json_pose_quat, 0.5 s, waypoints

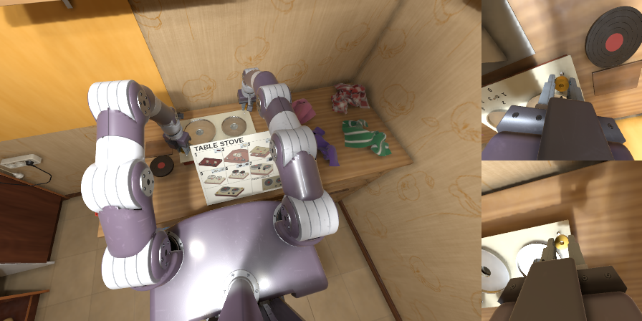R 681 -208 115, 25 0 -97, -3 -100 -1, 26. L 498 135 106, 0 0 -100, 52 85 0, 27. Base. Camera 9 -15 827, 46 -11 -88, -23 -97 0
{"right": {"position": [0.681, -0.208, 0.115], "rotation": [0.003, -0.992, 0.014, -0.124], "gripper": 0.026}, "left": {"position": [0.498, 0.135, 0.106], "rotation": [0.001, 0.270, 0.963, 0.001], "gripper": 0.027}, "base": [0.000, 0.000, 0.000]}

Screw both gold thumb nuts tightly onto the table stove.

{"right": {"position": [0.689, -0.199, 0.111], "rotation": [0.004, -0.992, 0.013, -0.129], "gripper": 0.016}, "left": {"position": [0.498, 0.135, 0.104], "rotation": [0.006, 0.276, 0.961, -0.001], "gripper": 0.016}, "base": [0.000, -0.001, 0.000]}
